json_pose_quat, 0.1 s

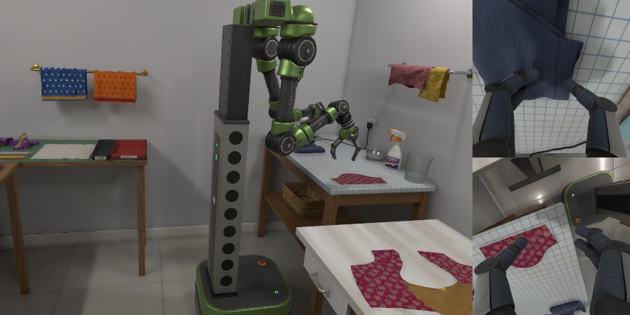R 410 -147 1003, -5 0 -100, -97 24 5, 75, tips 0 -47 145, 12 45 146, -12 45 147. L 539 522 904, 0 5 -100, -3 100 5, 38, tips 0 28 145, 12 -27 147, -12 -27 147. Base. Camera -484 -1635 1478, 23 93 -30, 97 -22 6
{"right": {"position": [0.410, -0.147, 1.003], "rotation": [0.022, 0.617, -0.787, -0.015], "gripper": 0.075, "thumb": [0.000, -0.047, 0.145], "index": [0.012, 0.045, 0.146], "middle": [-0.012, 0.045, 0.147]}, "left": {"position": [0.539, 0.522, 0.904], "rotation": [0.000, -0.014, 1.000, 0.024], "gripper": 0.038, "thumb": [0.000, 0.028, 0.145], "index": [0.012, -0.027, 0.147], "middle": [-0.012, -0.027, 0.147]}, "base": [0.000, 0.000, 0.000]}

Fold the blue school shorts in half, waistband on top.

{"right": {"rotation": [0.021, 0.617, -0.787, -0.015]}, "left": {"position": [0.535, 0.506, 0.906], "rotation": [-0.002, -0.013, 0.998, 0.067], "thumb": [0.000, 0.029, 0.145], "middle": [-0.012, -0.028, 0.147]}}
